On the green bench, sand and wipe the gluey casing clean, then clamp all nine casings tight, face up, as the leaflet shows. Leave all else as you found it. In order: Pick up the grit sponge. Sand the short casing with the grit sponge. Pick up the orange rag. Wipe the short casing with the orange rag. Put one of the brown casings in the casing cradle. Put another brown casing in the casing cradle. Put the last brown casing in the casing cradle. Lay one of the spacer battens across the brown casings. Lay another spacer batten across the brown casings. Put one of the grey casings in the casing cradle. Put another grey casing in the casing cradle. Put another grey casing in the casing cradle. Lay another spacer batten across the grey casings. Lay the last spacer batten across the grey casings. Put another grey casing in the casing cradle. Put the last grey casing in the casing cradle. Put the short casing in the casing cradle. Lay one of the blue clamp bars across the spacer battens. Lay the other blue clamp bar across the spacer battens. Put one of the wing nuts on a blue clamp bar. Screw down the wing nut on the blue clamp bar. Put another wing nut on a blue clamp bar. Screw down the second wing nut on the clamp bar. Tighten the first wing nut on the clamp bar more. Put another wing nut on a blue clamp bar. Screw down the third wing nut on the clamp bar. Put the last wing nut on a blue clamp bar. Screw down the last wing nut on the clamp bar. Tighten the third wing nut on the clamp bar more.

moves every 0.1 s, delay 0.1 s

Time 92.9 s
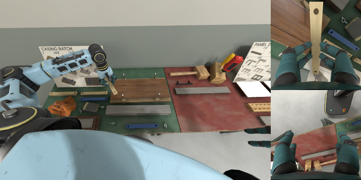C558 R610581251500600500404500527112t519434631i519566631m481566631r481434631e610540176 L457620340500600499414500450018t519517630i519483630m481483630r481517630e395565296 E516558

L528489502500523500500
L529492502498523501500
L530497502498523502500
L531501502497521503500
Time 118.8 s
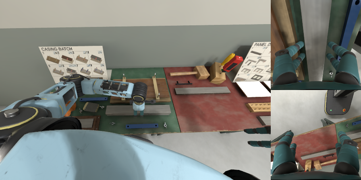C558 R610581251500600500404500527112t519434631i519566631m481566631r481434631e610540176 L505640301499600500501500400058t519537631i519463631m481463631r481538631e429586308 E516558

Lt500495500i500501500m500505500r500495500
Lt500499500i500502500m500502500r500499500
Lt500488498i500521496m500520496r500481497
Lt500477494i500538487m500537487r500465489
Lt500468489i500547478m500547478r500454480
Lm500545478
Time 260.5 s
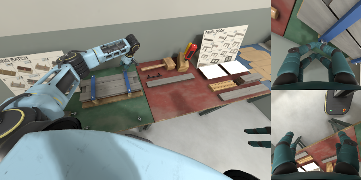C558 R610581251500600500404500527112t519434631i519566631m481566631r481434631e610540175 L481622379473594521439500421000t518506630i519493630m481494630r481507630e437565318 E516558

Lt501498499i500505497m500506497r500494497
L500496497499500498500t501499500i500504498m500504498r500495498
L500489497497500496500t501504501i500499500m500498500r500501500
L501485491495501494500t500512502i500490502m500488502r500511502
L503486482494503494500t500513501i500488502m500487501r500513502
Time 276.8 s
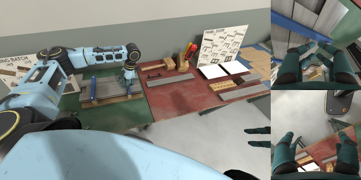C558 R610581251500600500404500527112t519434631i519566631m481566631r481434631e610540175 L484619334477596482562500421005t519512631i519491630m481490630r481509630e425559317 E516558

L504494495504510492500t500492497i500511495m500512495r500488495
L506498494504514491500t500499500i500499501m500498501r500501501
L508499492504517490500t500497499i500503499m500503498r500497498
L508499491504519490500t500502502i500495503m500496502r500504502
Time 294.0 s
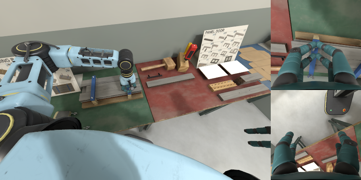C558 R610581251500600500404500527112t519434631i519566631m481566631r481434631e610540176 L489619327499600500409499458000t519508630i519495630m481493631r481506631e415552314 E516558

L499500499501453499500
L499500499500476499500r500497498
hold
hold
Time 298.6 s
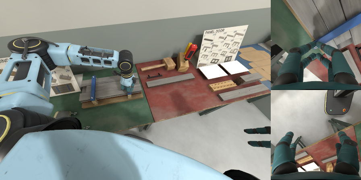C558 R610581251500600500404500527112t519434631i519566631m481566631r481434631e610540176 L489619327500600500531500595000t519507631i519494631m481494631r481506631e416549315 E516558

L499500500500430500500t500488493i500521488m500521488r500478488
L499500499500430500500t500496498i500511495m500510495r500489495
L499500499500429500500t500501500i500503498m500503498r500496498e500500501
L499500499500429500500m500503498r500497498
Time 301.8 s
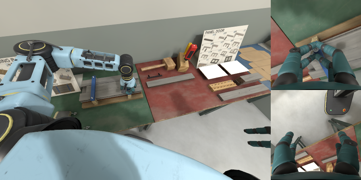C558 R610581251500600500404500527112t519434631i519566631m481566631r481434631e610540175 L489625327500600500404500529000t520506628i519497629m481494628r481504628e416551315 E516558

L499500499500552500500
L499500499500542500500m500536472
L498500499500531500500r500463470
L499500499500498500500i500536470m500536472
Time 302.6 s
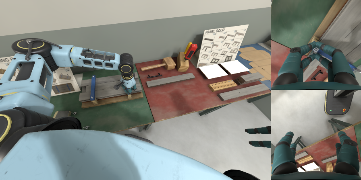C558 R610580251500600500404500527112t519434631i519566631m481566631r481434631e610540176 L490623327500600500430500571000t519505629i519496629m481494630r481504630e417550315 E516558

L499500500500499500500
L499491500500494500500t499480488i500531477m500532477r500468476
L499480500500487499500t499491497i500514492m500516492r500485492
L499473501501476499500t500502501i500497500m500499500r500502500
L498474502500465499500t500504502i500494501m500496501r500506501e497488498
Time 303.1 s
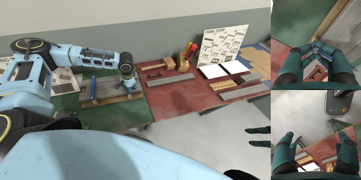C558 R610580251500600500404500527112t519434631i519566631m481566631r481434631e610540176 L490621327500600500425500567000t519506629i519496630m481494630r481504630e416549315 E516558

L497482508500458500500i500495501m500496501
L497490516499454500500
L496496524500449500500
L495499529500444500500
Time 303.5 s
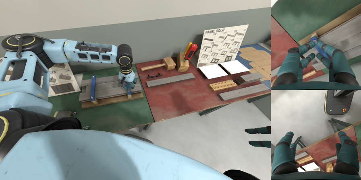C558 R610580251500600500404500527112t519434631i519566631m481566631r481434631e610540176 L489614330500600500404500527002t519510631i519491631m481491631r481509631e415546314 E516558

L494500532500441500500e505499502
L494500532500440500500
L494499533501440500500
L494499532501440500500
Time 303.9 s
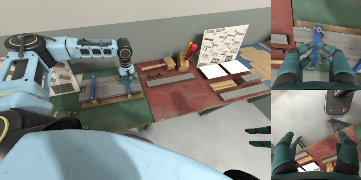C558 R610580251500600500404500527112t519434631i519566631m481566631r481434631e610540176 L488614340500600499409500459003t519510631i519490631m481490631r481510631e416546315 E516558

L494500533501440500500
L494500532501440500500e508500503
L494499533501440500500e511497504
L494499532501440500500t500497500i500503500m500503500r500497500
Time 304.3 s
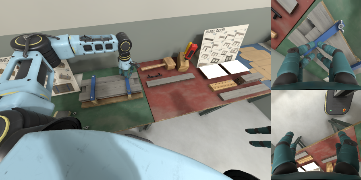C558 R610580251500600500404500527112t519434631i519566631m481566631r481434631e610540176 L486614352500600499459499409003t519510631i519490631m481490631r481510631e419547316 E516558

L494501532501439500500t500495500i500504500m500505500r500495500
L494502532501439500500
L494505531501440500500t500499499m500503499r500498499
L495507529501442500500t500490495i500515492m500516492r500485492e517504505
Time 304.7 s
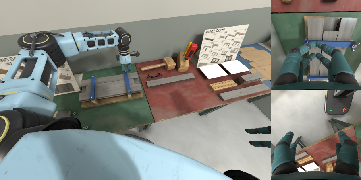C558 R610580251500600500404500527112t519434631i519566631m481566631r481434631e610540176 L484614363500600499530499405000t519507631i519493631m481493631r481507631e424547318 E516558

L496508524501451500500t500488494i500519490m500519490r500482490e516504504
L497507519501461500500t500482490i500527483m500527483r500473483e512502502
L498505511501476500500t500489495i500517491m500517491r500482491
Lt500496498i500507496m500507496r500492496
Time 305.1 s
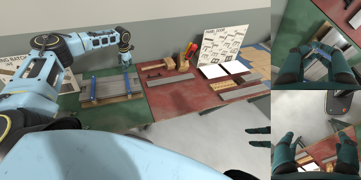C558 R610580251500600500404500527112t519434631i519566631m481566631r481434631e610540175 L483617372500600499580499440000t519505630i519495630m481495630r481506630e429549319 E516558

Lt500499500i500502499m500502499r500498499
L498500499t500500499m500502498
hold
Lt500499499m500503498
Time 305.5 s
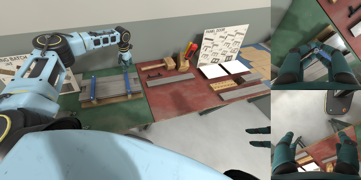C558 R610580251500600500404500527112t519434631i519566631m481566631r481434631e610540176 L482617374500600500586500448000t519506631i519493631m481494631r481507631e430549319 E516558

hold
hold
L498501494
L496502489
L495506487501500499500
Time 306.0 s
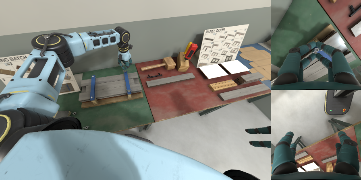C558 R610580251500600500404500527112t519434631i519566631m481566631r481434631e610540176 L482617373500600500585500448000t519507630i519493630m481493630r481506631e429549319 E516558

L495509489
L497513493
L498513497500503500500
L499510499500518500500t500498499
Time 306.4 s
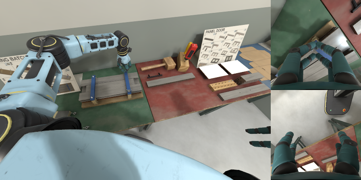C558 R610580251500600500404500527112t519434631i519566631m481566631r481434631e610540176 L481621370500600501585500448000t519507630i519493630m481493630r481506631e426550318 E516558

L500505500500535500500
L499501499500548500500e501500500
L499499499500552500500
L499499500500553500500t500493497i500510495m500510495r500490495
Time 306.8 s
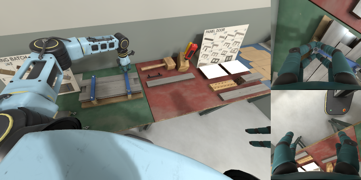C558 R610580251500600500404500527112t519434631i519566631m481566631r481434631e610541176 L481623370501600500558500418000t519507630i519493630m481494630r481507631e426552318 E516558

L500500500500553501500t500484492i500523486m500522487r500477486
L500500500501553500500t499486493i500520488m500520489r500480488
L500499499501553500500t499485492i500523486m500523486r500477486e501500501
L500499499500552500500t499483490i500527483m500526483r500473483
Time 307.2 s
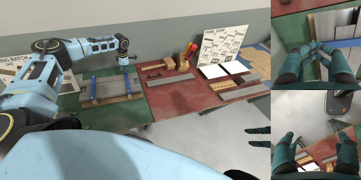C558 R610580251500600500404500527112t519434631i519566631m481566631r481434631e610540176 L481623370500600500498500400000t519505629i519494630m481495630r481506630e426552318 E516558

L500499499500552501500t499483491i500526484m500525484r500474484
L500499499500552500500t500488495i500519490m500519490r500480490e501499500
L499499499500553500500t500487494i500521488m500521489r500478488
L499500499500553500500t499484491i500526484m500525485r500474484
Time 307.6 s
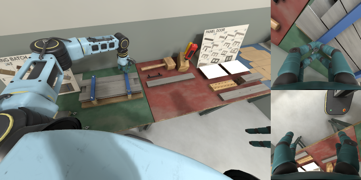C558 R610580251500600500404500527112t519434631i519566631m481566631r481434631e610540175 L481623370500600500440500420000t519504630i519494630m481496630r481506630e426552318 E516558

L500500499501553500500t499481489i500530480m500528481r500470480
L499500499501553500500t499479487i500533476m500531477r500467476e501500501
L499500499501553500500t499477485i500536472m500534473r500464472
L499500499500553501500t499475483i500539468m500537469r500461468
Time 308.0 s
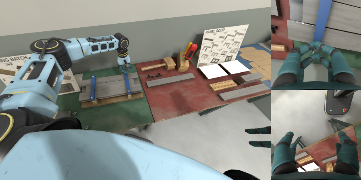C558 R610580251500600500404500527112t519434631i519566631m481566631r481434631e610540176 L481623370501600501404501470000t520503629i519494630m481496630r481506630e426552318 E516558

L499500499500553501500
L499500499500553501500e503499501
L499500499501553500500
L499500498501553500500
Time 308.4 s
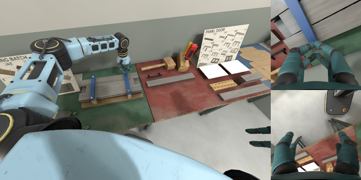C558 R610580251500600500404500527112t519434631i519566631m481566631r481434631e610540175 L481623370500600500405500532000t521502629i519494630m481497630r481506631e426552318 E516558

L499500498500554500500
L498500499500554500500t497477484
L498500498500553500500m500533471r500459466e502499501
L497501501501542500500i500541466m500528475r500456463
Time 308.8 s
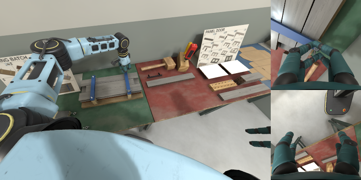C558 R610580251500600500404500527112t519434631i519566631m481566631r481434631e610540176 L481622370500600500442500581000t521499627i519492632m481504626r481511633e426552319 E516558

L498502501500531500500m500526477
L498502501500523500500t497483488
L499502501500521500500i500545465
L499502501501520500500r500451462
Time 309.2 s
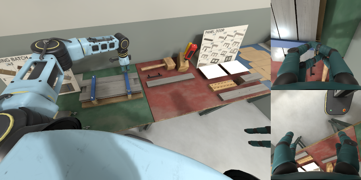C558 R610580251500600500404500527112t519434631i519566631m481566631r481434631e610540176 L481623370500600500474500597000t521494625i519488632m481509624r481515634e426552319 E516558

L499501502501520500500i500546464m500521480
L499500501500499500500m500520482r500449461
L499501502
hold
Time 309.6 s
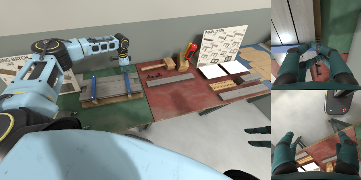C558 R610580251500600500404500527112t519434631i519566631m481566631r481434631e610540177 L481623370500600500484500599000t520495626i519488632m481510622r481516634e426553319 E516558

hold
Lt498484487
Lr500450463
L499498502500498500500t499487491i500541471m500516487r500455468
L499492502500495500500t499499499i500525487m500501500r500471485
L499485501500492500500t499511504i500506497m500485507r500490495
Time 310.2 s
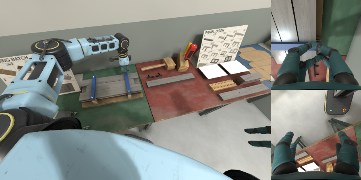C558 R610580251500600500404500527112t519434631i519566631m481566631r481434631e610540176 L481623369500600500480500598000t520496626i519489632m481510622r481515634e426553319 E516558

L499477498501491500500t499514505i500501499m500481508r500495497
L500473488500492500500
L501469477
L501471473t499502500m500497501e486485495
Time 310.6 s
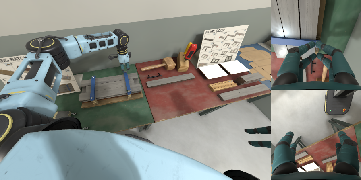C558 R610580251500600500404500527112t519434631i519566631m481566631r481434631e610540175 L481617368500600500471500596002t519508631i519490631m481493630r481510631e424550317 E516558

L501475475
L501484484
L500493491
hold
